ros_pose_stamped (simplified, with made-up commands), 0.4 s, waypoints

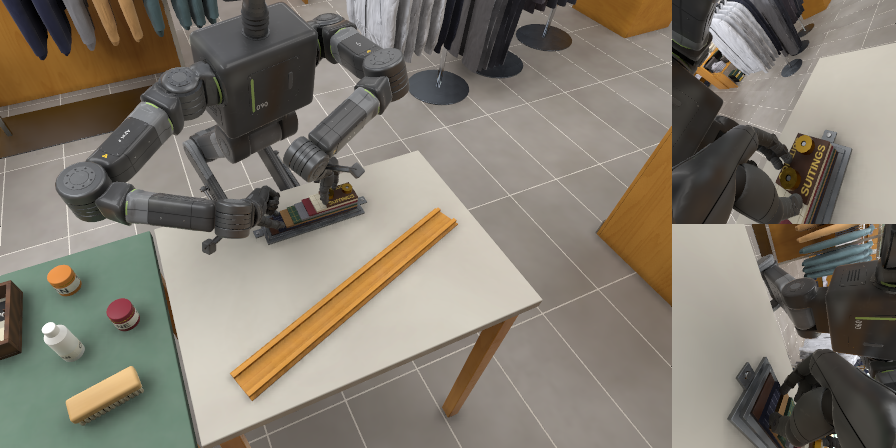R 366 -186 33, 16 60 -78, -96 26 0, 13, tips 14 27 124, 15 67 125, 6 43 73, -10 41 65, -21 40 59. L 403 -55 72, 0 1 -100, 61 -79 -1, 38, tips 15 -20 125, 24 -73 126, 6 -74 125, -10 -40 63, -22 -40 56. Base. Camera 1026 -527 872, -50 40 -76, 63 78 0
right_pose: {position: {x: 0.3663, y: -0.1857, z: 0.0329}, orientation: {x: -0.572, y: 0.751, z: 0.200, w: 0.261}}
right_gripper: {position: 0.0128}
right_thumb: {thumb_x: 0.0138, thumb_y: 0.0274, thumb_z: 0.1244}
right_index: {index_x: 0.0146, index_y: 0.0673, index_z: 0.1254}
right_middle: {middle_x: 0.0063, middle_y: 0.0431, middle_z: 0.0729}
right_ring: {ring_x: -0.0097, ring_y: 0.0408, ring_z: 0.0646}
right_little: {little_x: -0.0212, little_y: 0.0396, little_z: 0.0589}
left_pose: {position: {x: 0.4035, y: -0.0547, z: 0.0721}, orientation: {x: -0.946, y: -0.324, z: 0.001, w: 0.003}}
left_gripper: {position: 0.0384}
left_thumb: {thumb_x: 0.0153, thumb_y: -0.0200, thumb_z: 0.1246}
left_index: {index_x: 0.0241, index_y: -0.0732, index_z: 0.1258}
left_middle: {middle_x: 0.0063, middle_y: -0.0738, middle_z: 0.1249}
left_ring: {ring_x: -0.0097, ring_y: -0.0400, ring_z: 0.0626}
left_little: {little_x: -0.0219, little_y: -0.0397, little_z: 0.0557}
base: {forward: 0.0000, left: 0.0000, turn_left: 0.000}

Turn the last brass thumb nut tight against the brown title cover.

right_pose: {position: {x: 0.3664, y: -0.1859, z: 0.0285}, orientation: {x: -0.574, y: 0.752, z: 0.196, w: 0.260}}
right_gripper: {position: 0.0126}
right_thumb: {thumb_x: 0.0148, thumb_y: 0.0274, thumb_z: 0.1243}
right_index: {index_x: 0.0150, index_y: 0.0660, index_z: 0.1247}
right_middle: {middle_x: 0.0060, middle_y: 0.0432, middle_z: 0.0724}
right_ring: {ring_x: -0.0098, ring_y: 0.0408, ring_z: 0.0639}
right_little: {little_x: -0.0209, little_y: 0.0396, little_z: 0.0591}
left_pose: {position: {x: 0.4037, y: -0.0543, z: 0.0772}, orientation: {x: -0.946, y: -0.324, z: 0.001, w: 0.003}}
left_gripper: {position: 0.0382}
left_thumb: {thumb_x: 0.0150, thumb_y: -0.0202, thumb_z: 0.1246}
left_index: {index_x: 0.0249, index_y: -0.0735, index_z: 0.1257}
left_middle: {middle_x: 0.0063, middle_y: -0.0736, middle_z: 0.1248}
left_ring: {ring_x: -0.0097, ring_y: -0.0400, ring_z: 0.0652}
left_little: {little_x: -0.0216, little_y: -0.0397, little_z: 0.0590}
base: {forward: -0.0001, left: 0.0000, turn_left: 0.000}
